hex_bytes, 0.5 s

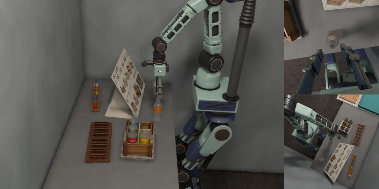R 127 922 1575, 6 100 0, -6 0 100, 50. Base. Camera 1110, 2 51 86, 100 -4 0

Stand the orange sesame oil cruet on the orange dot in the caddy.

81E83AA428148B2817A3F800800800
